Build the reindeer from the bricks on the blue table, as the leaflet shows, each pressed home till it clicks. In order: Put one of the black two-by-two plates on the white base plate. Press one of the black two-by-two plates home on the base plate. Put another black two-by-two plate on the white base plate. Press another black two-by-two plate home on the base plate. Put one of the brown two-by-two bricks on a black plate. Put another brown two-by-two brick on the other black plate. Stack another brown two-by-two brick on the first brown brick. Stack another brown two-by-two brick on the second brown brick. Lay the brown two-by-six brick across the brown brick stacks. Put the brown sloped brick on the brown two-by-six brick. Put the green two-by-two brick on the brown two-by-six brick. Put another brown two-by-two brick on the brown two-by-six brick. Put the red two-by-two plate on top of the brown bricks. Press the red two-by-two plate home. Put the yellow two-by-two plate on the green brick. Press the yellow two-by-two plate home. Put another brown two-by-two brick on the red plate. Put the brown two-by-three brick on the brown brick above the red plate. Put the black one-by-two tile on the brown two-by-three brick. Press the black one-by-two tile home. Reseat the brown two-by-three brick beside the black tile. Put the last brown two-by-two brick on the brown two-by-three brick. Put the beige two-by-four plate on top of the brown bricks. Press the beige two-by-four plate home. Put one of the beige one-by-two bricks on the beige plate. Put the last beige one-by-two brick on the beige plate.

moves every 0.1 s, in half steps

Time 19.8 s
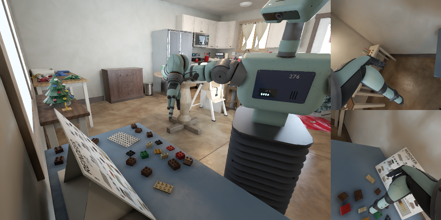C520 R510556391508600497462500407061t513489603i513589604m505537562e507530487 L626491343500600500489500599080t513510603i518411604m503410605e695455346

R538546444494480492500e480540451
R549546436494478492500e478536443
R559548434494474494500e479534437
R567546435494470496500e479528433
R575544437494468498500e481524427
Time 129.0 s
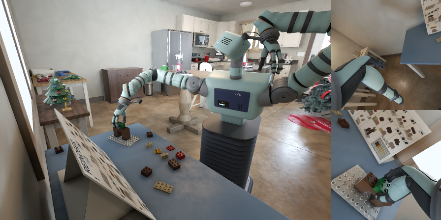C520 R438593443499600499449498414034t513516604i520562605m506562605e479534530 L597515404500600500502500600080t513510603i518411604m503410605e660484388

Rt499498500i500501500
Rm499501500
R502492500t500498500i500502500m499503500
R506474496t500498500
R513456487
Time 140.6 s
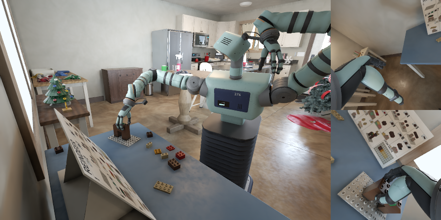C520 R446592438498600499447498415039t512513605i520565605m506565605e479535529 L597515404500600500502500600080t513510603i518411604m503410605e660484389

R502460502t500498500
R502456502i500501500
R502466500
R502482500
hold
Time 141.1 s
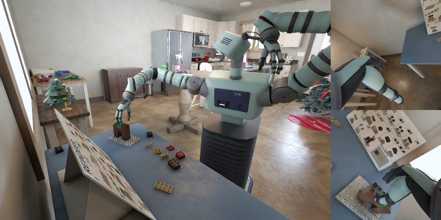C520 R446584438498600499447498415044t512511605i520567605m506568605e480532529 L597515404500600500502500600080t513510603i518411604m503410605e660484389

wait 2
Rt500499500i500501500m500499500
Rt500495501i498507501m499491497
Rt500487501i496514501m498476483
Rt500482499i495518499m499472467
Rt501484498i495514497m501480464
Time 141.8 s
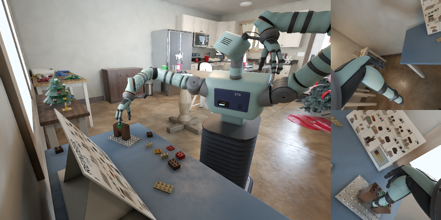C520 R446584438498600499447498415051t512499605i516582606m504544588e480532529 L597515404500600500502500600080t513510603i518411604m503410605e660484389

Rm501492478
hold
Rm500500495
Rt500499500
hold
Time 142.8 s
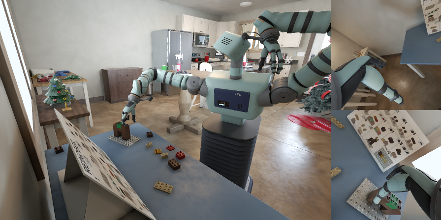C520 R455588435498600499442498419034t517507603i513570595m505537562e478535528 L597515404500600500502500600080t513510603i518411604m503410605e660484388

R595528468500516500500t496498492i500497497e480538461
R595530468500518498500i500498499
R596528466500518498500t499499488
R596530466500516498500t499501493
R595530468500516498500t500503495
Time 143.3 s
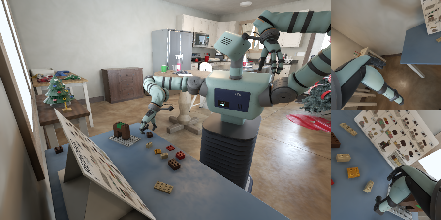C520 R478596426499600499431499428032t513507594i513567592m505537562e473548513 L597515404500600500502500600080t513510603i518411604m503410605e660484389

R595530468500516500500t500505497
R595530468500516500500t500502500i500497499
R589530470500516498500t500505500i501493498m500500498
R569528477500512500500t500501500i500501500m500500501
R545524486500508500500i500503501m500500501
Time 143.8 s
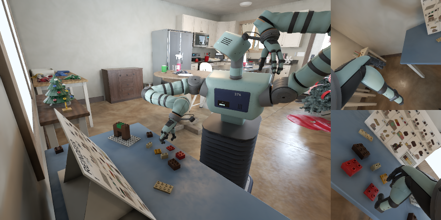C520 R503605417500600500421499439025t513512591i514563590m505537561e474561488 L597515403500600500502500600080t513510603i518411604m503410605e660484389

R522512495
R508500500500502500500
hold
hold
R500498500
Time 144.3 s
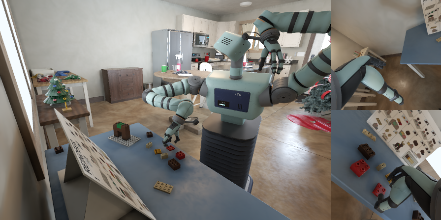C520 R507607416499600500419499441027t513512591i514567591m505537562e475563485 L598515404500600500502500600080t513510603i518411604m503410605e660484389

hold
R500500504
R496504510
R496512508
R500522504
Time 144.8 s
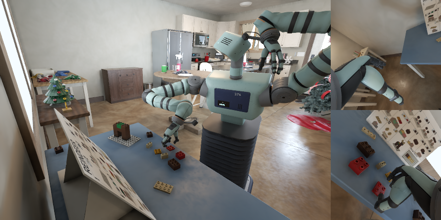C520 R506609417499600500419499441027t513512591i514567591m505537562e475564487 L598515404500600500502500600080t513510603i518411604m503410605e660484389

R502526502
R502520502
R502512502
R502506500500500500500
hold
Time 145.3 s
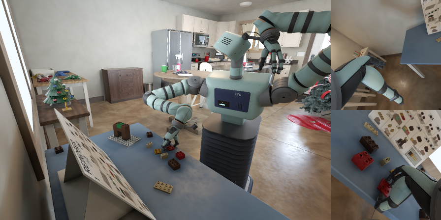C520 R506614417499600500419499441027t513512591i513567591m505537562e476567487 L598515404500600500502500600080t513510603i518411604m503410605e660484389

hold
Rt501505500i500495500
R500504502
hold
Ri501495500
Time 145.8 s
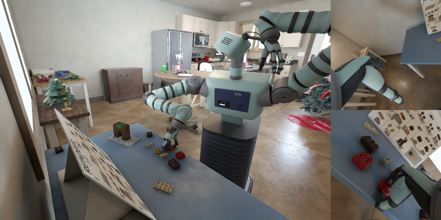C520 R506614417499600500419499441023t513515590i514563591m505537562e476567487 L598515403500600500502500600080t513510603i518411604m503410605e660484388

hold
Rt500499501i500496501
Rt500497501i500496501
Ri500496501
R502502502i500496501
Rt500499500i500500501
Rt501506499i501496498m500500499
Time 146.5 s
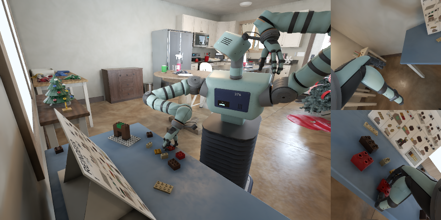C520 R506614417499600500419499441020t513515590i514557591m505537562e476567487 L598515403500600500502500600080t513510603i518411604m503410605e660484388

Rt501512497i502491496m500500497
Rt501514497i502488495
Rm500500497
Rt501513497i502486495m500500497
Rt501513496i502486494
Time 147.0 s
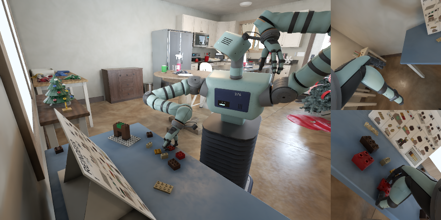C520 R506614417500600500419500441017t513518590i514558591m505537558e476567487 L598515404500600500502500600080t513510603i518411604m503410605e660484388

Rm500500497
hold
hold
R496492504m500500498
R490472506
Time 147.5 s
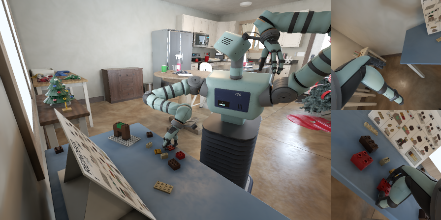C520 R505613417500600500419500441017t514518591i514558591m505537555e475567488 L598515403500600500502500600080t513510603i518411604m503410605e660484388

R470456511500496500500
R443450522500490500500m500501498
R427452529500486500500
R419454531500484500500
R417456528500484500500
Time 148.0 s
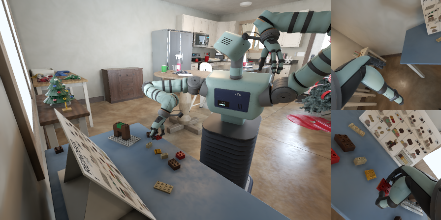C520 R487601424500600500426500432017t514518591i514558591m505538553e472554505 L598515404500600500502500600080t513510603i518411604m503410605e660484389

R417456528500484502500
R417456530500484502500
R417456530500484500500
R417456528498484500500
R417458528498486502500
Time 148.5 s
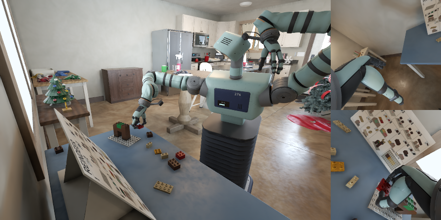C520 R464590431500600499437499422017t514518591i514558591m505538553e476539523 L597515404500600500502500600080t513510603i518411604m503410605e660484388

R417464530500486502500
R417468530500484500500
R433486525500486500500
R457510516500490502500
R480518509
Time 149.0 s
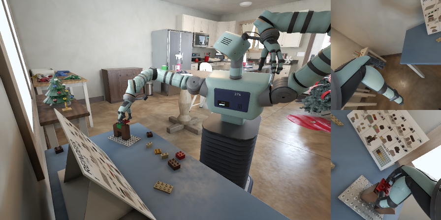C520 R446588438500600499446499416017t514518591i514558591m505538553e479533529 L597515404500600500502500600080t513510603i518411604m503410605e660484388

R494508504
hold
hold
hold
R504498500500498500500
R504502500500496496500
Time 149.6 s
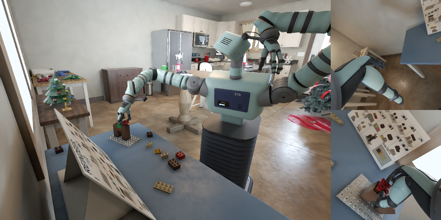C520 R446589438500600499447499415017t514518591i514558591m505538553e479534529 L597515404500600500502500600080t513510603i518411604m503410605e660484389

R502506500500496492500
R502506500
R502502500502500498500
R502500502
R502502502500500500500
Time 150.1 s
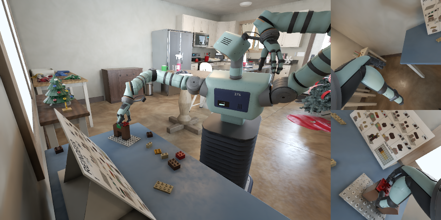C520 R446591438504600500448502414017t514518591i514558591m505538553e478535528 L597515404500600500502500600080t513510603i518411604m503410605e660484389

R504502500
R504502500
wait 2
Rt500507498i501492498
Rt500500501i500499500
Rt500499500i500501500
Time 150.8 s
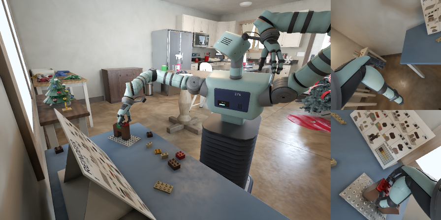C520 R446591438504600500448502414018t514518592i514558592m505538553e478536528 L597515404500600500502500600080t513510603i518411604m503410605e660484388

Rt500498500i500502500
Rt500497500i500502500
Rt500497500i500503500
Rt499496500i499503500
Rt499499499i499503500m500499504
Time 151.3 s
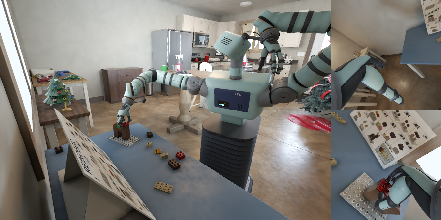C520 R446592438504600500448502414024t513513591i514562592m505538553e478536528 L597515404500600500502500600080t513510603i518411604m503410605e660484388

Rt500500499m500498506
Rm500498506
R502490500t500501500m500500505
R502482500t500501500m500501504
R502480502500500502500i500499500m500501503
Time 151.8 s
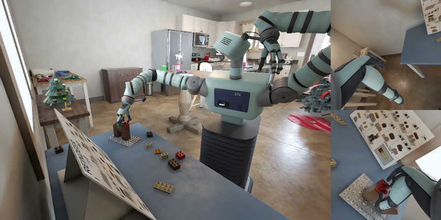C520 R446590438504600500448502414023t513514591i513563592m505537561e478535528 L597515404500600500502500600080t513510603i518411604m503410605e660484389

R502484500500502506500t500504499i500496499m500500501
R502488500500502508500t500502500i500498500m500500501
Rt500503499i500497499
Rt501507499i501494498m500500498
Rt501500500i500501500m500500501
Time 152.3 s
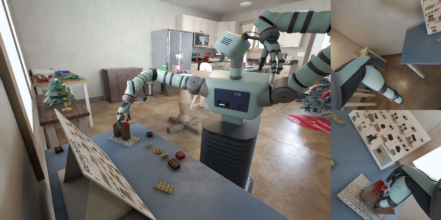C520 R446588438500600500448500415015t514520590i514558590m505537561e479534528 L597515404500600500502500600080t513510603i518411604m503410605e660484388

Rt500502501i500497501m500500501
Rt500502501i500497502m500500501
hold
Rt501504500i501495500
Rt501504500
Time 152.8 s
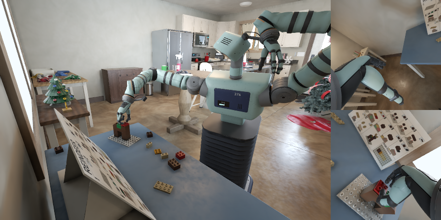C520 R446588438500600500448500415010t514523591i515554592m505536562e479534528 L597515404500600500502500600080t513510603i518411604m503410605e660484388

hold
Rt500503500
Rt500499499i500498499
Rt500503498i501494498m500500499
Rt500500499i500499500m501500500
R504498500t500503499i500497499m500500499
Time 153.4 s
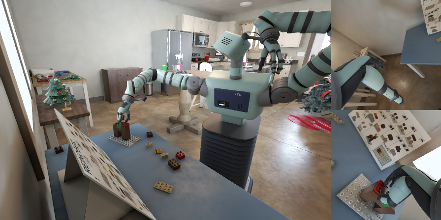C520 R446588438500600500448500415004t515527589i516549591m505536562e479534528 L597515404500600500502500600080t513510603i518411604m503410605e660484388

R504502500t500500501i499503501m500500501
R502510502
R502518502
R502522502i500503501
R500526502i499503503
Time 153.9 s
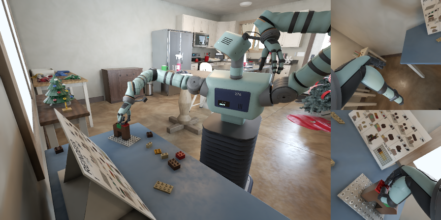C520 R446590438499600499448499415003t515528589i515550590m505536563e479535528 L598514404500600500502500600080t513510603i518411604m503410605e660484388

R500526500t500498502i499503503
Ri499504503
R500516500t501502501i500500502m500500499
R500500500t501505500i500497501m500500497
R500482500t501504500i500498501m500500498
